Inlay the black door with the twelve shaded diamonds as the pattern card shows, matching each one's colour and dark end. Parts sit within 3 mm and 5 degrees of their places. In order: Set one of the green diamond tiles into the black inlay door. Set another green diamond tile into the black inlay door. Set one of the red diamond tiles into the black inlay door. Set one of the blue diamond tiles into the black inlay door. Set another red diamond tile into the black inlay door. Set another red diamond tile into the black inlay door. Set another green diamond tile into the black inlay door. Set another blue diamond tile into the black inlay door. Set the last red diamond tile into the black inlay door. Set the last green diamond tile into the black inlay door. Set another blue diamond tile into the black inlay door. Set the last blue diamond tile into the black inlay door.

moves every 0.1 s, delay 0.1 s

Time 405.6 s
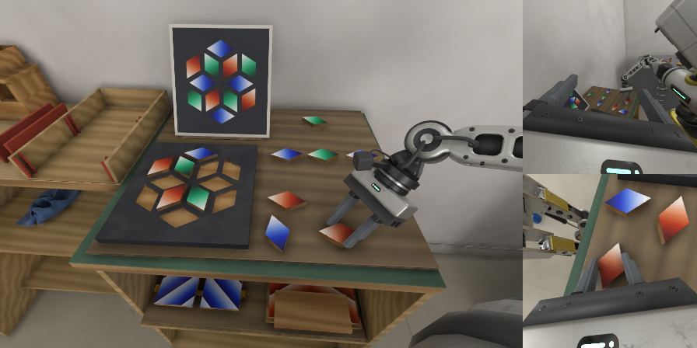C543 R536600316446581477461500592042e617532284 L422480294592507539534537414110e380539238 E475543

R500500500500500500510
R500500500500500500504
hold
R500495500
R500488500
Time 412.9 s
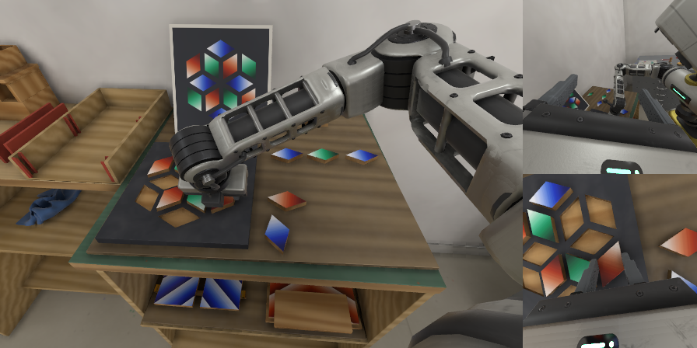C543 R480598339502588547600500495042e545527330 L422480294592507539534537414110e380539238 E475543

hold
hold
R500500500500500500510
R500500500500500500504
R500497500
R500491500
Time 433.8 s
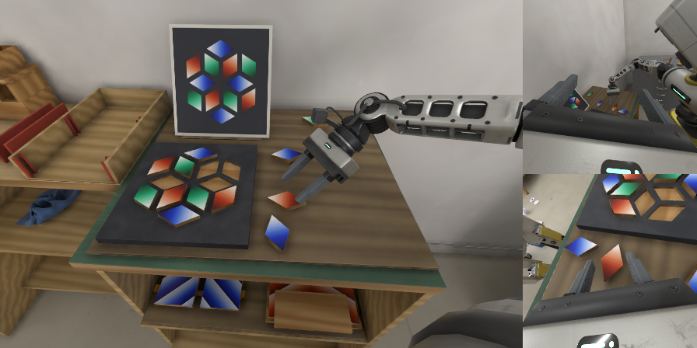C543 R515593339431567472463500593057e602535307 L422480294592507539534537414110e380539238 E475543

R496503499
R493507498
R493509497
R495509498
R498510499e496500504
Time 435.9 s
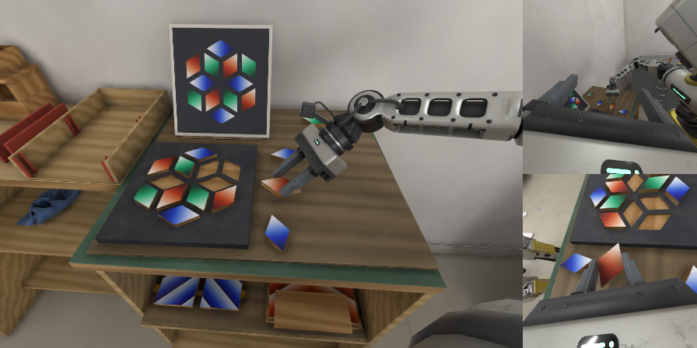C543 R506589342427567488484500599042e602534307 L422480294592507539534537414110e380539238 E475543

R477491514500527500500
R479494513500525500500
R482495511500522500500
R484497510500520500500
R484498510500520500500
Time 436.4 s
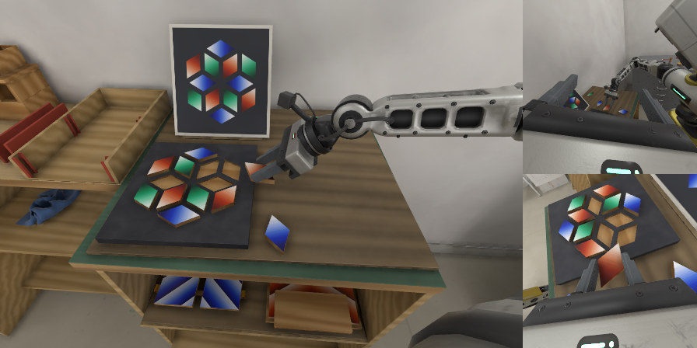C543 R495586348429567520527500596042e598531310 L422480294592507539534537414110e380539238 E475543

R484498510500521500500
R483499511500522500500
R481499513500525500500
R480499514500528501500
R479499514501529501500
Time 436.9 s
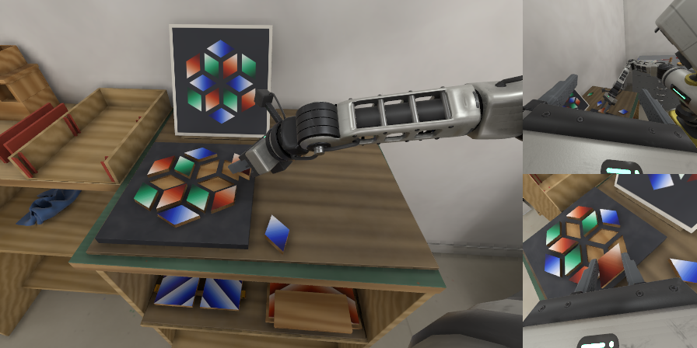C543 R485585354444568548565500576042e586535319 L422480294592507539534537414110e380539238 E475543

R480501514501529501500e453509521
R480502513500529500500
R481503512500529500500
R481505511500529500500
R482505510500527500500
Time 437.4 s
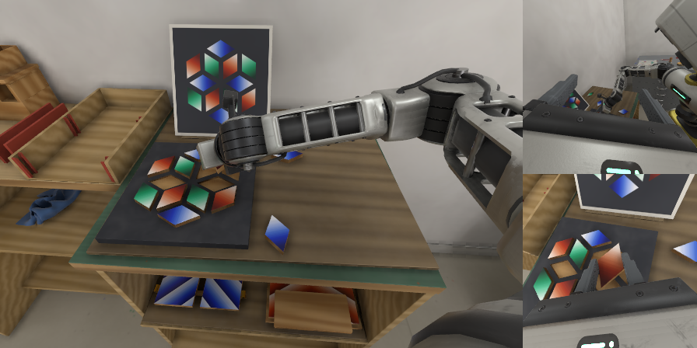C543 R474587361477567571595500531042e558541328 L422480294592507539534537414110e380539238 E475543

R484506508500524500500
R487507506500520500500
R490508505500515500500
R493508503500510500500
R496507502500506500500
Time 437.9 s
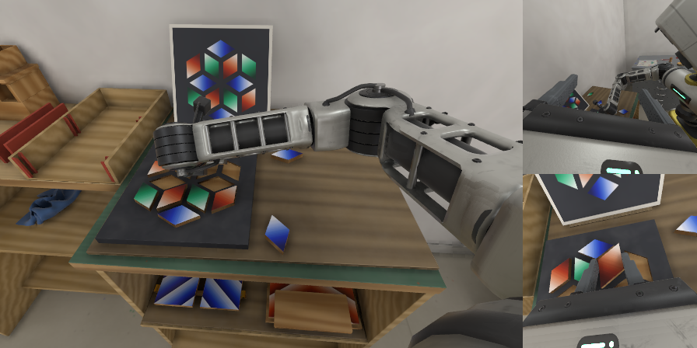C543 R467591364502567574600500498042e538545327 L422480294592507539534537414110e380539238 E475543

R498505501
R499503500
R500501500500500500500
hold
hold
R500503500
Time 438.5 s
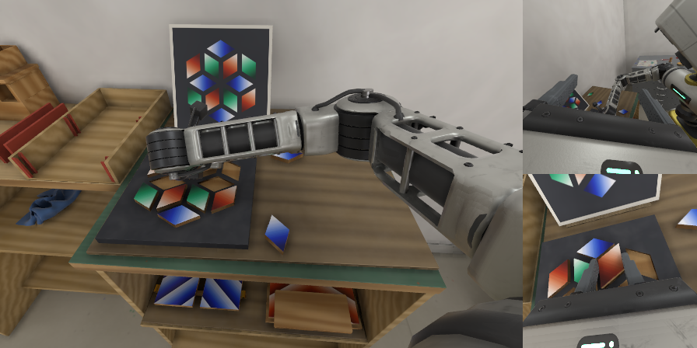C543 R467592365504567574600500495042e536546327 L422480294592507539534537414110e380540238 E475543

R499506500
R499508500
R500507500
R500506500
R500505500
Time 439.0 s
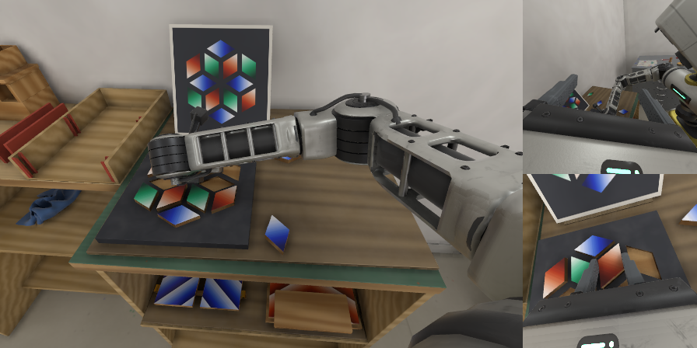C543 R467596365503567574600500495042e536548326 L422480294592507539534537414110e380540238 E475543

R500504499e498496501
R500504500e498495501
R500503501e498495501
R500501500e499499500
hold
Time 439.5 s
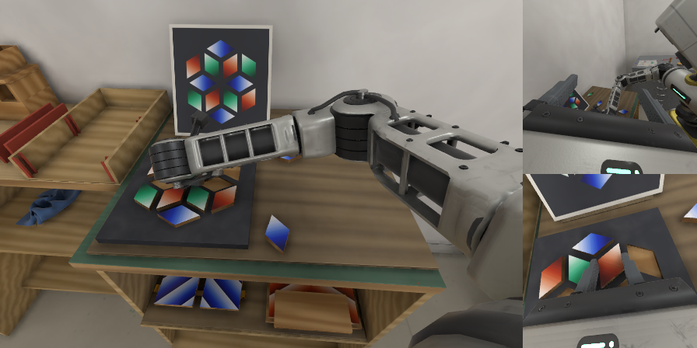C543 R467597365504567574600500495042e535546327 L422480294592507539534537414110e380539238 E475543

hold
R500500500500500500510
R500500500500500500504
R500499500
R500494500
R501488501
R506483505500499500500
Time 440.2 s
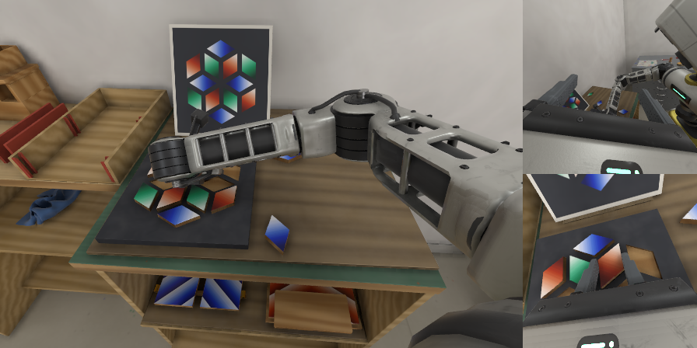C543 R467594365504567574600500495046e536545327 L422480294592507539534537414110e380540238 E475543

R512482509500497500511
R522484517500495500500
R531488524501492500500
R538491528501490500500
R541493530501490500500
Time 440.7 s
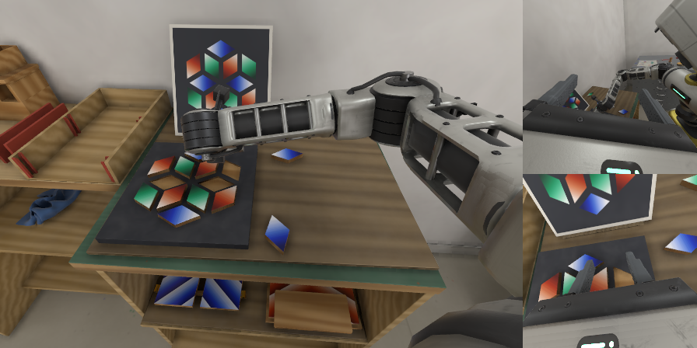C543 R480587375495566575600500507057e554540329 L422480294592507539534537414110e380540238 E475543

R542496532501490500500e551491493
R542498532501490500500e547491490
R542499531501490501500e544494487
R542499531501489501500e539493486
R542501531501489500500
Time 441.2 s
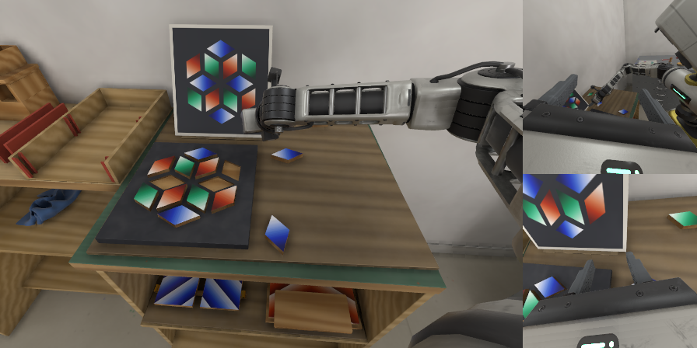C543 R503585392480565574597500526057e579536323 L422480294592507539534537414110e380539238 E475543

R542502531501490500500
R542504530501490501500
R541505530501489501500
R538505527501490500500
R534504525501492500500
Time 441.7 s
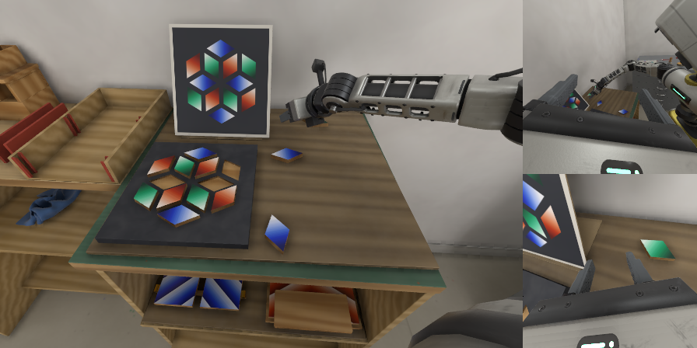C543 R525588408466563569590500544057e590534317 L422480294592507539534537414110e380539238 E475543

R531505523501492500500
R529506521501493500500
R526506519501493500500
R521507515501494500500
R515508512501495500500
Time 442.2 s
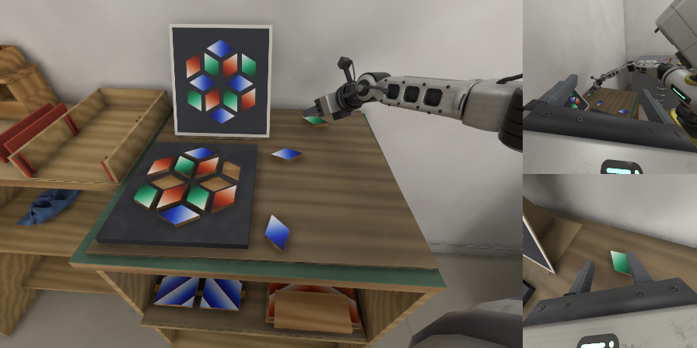C543 R540590419457562565584500555057e588539317 L422480294592507539534537414110e380539238 E475543

R509508507
R505506503
R501503501
hold
R500500500
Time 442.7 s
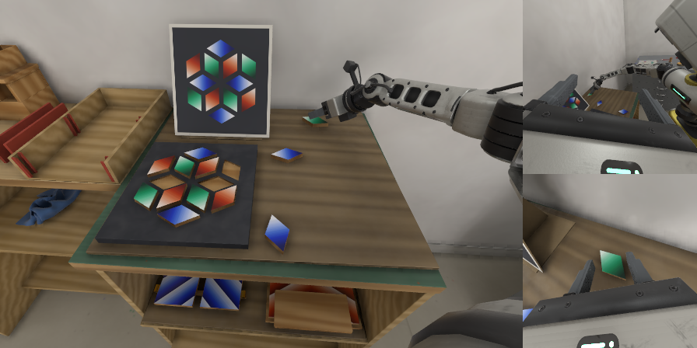C543 R543593421455562565582500557057e587542318 L422480294592507539534537414110e380539238 E475543

hold
R500500501
R497504504
R496508506500499500500
R496509505
R498509503
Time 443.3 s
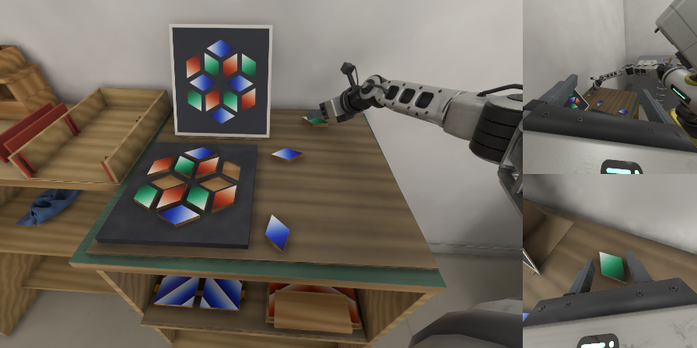C543 R542596423455562564582500557057e583544319 L422480294592507539534537414110e380539238 E475543

R498509502
R500509501
R500507500
R500503500
hold
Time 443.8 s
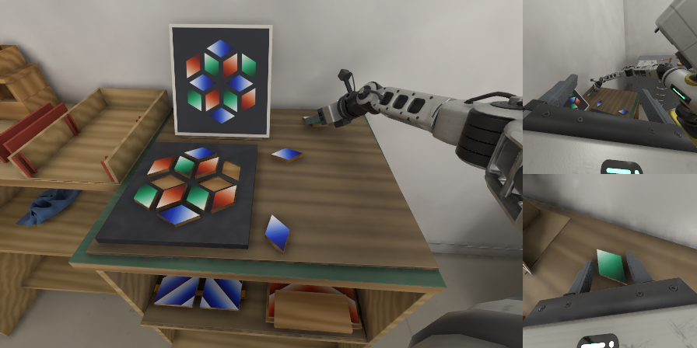C543 R541599423455562564582500557057e581546320 L422480294592507539534537414110e380539238 E475543

R500501500500500500475
hold
R500500500
hold
hold
R500495500
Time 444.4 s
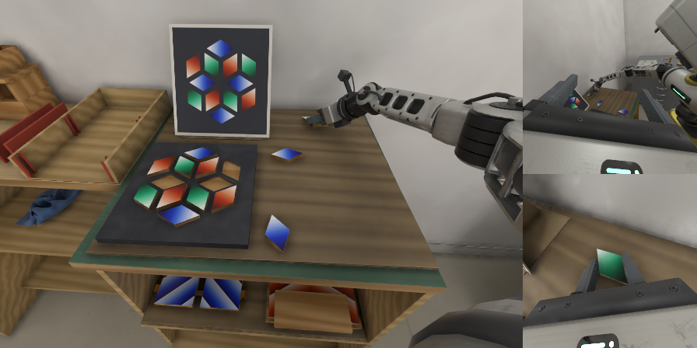C543 R541600423455562564582500558042e581546320 L422480294592507539534537414110e380539238 E475543

R500487500
R500481496500501500500
R498480489500502500500
R493482483500504500500
R485485479500506500500
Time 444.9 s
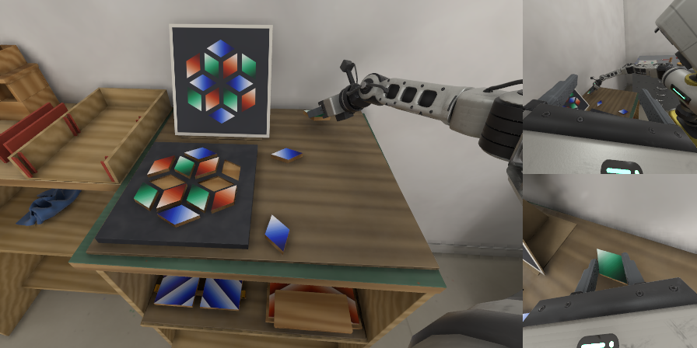C543 R540591419457562566584499555042e588539318 L422480294592507539534537414110e380539238 E475543

R481488476500507501500
R478492475499507501500
R476494475499507500500
R474494475500508500500
R470495472500510501500
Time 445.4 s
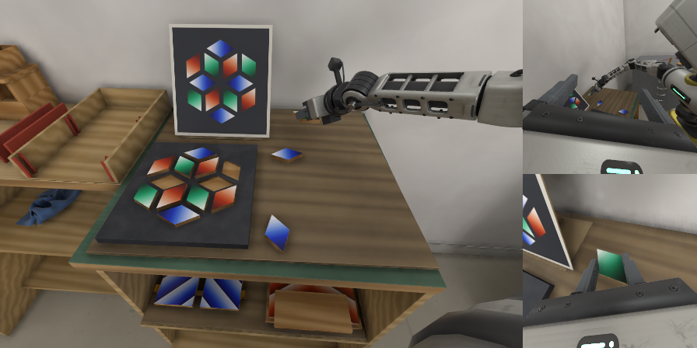C543 R528586406466562571590499543042e593533315 L422480294592507539534537414110e380539238 E475543

R464496467500512501500
R460497465500512500500
R460498465500513500500
R460500465500513500500e470505517
R460502464500512500500e463505518
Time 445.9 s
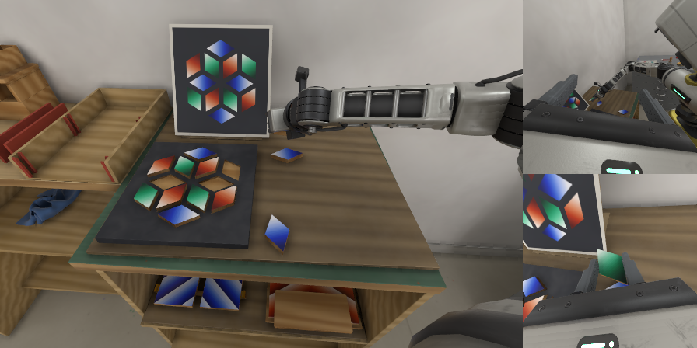C543 R507585387483562577598500522042e583536321 L422480294592507539534537414110e380539238 E475543

R460503464500512500500e455506518
R460505465500512500500
R463507468500511500500
R468508472500510500500
R475509479500508500500
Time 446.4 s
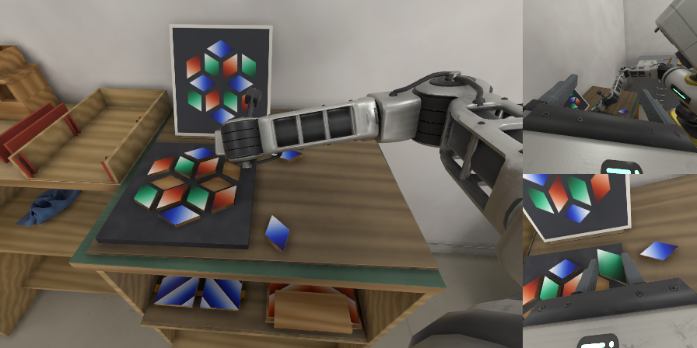C543 R486588369499561579600500501042e558542328 L422480294592507539534537414110e380540238 E475543

R482510485500505500500e470503502
R489508490500503500500e481496502
R494506495e489496501
R498505498e495498500
hold
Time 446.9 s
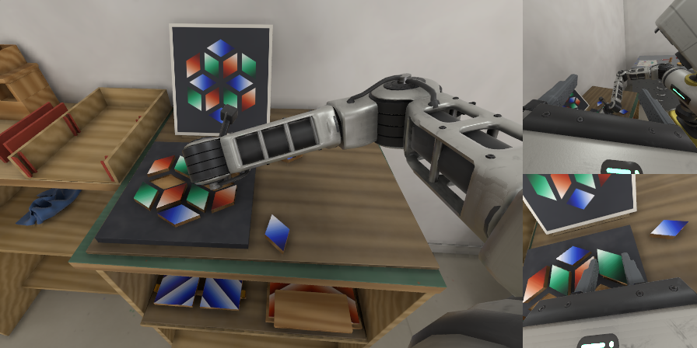C543 R481592364503561579600500495042e549542329 L422480294592507539534537414110e380539238 E475543

hold
hold
R500503501
R500506501
R500507500
R500507499
